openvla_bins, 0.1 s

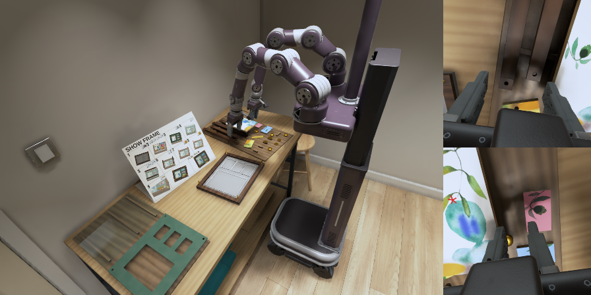R 205 -192 1525, 1 75 66, 66 -50 56, 29. L 77 -99 1418, -2 75 66, 66 -48 57, 75. Base. Camera 870, -9 -80 -60

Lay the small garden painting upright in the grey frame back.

128 128 127 129 128 128 87 128 128 127 128 128 128 211 120 146 134
